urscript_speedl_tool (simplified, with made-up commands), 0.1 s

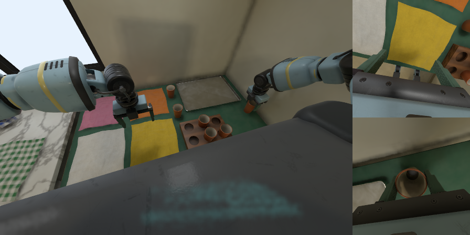R 470 549 488, 22 97 5, 26 0 -97, 59. L -161 417 278, 0 100 0, 96 0 29, 110. Base. Camera 606, 0 81 58, 100 0 0

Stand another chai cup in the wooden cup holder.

right: speedl(in_tool([0.018, 0.000, -0.078, 0.00, 0.00, 0.00]), a=5)
right: rq_move(124)
left: speedl(in_tool([0.000, 0.000, 0.000, 0.00, 0.00, 0.00]), a=5)
left: rq_move(0)
set_base([0.000, 0.000, 0.00])
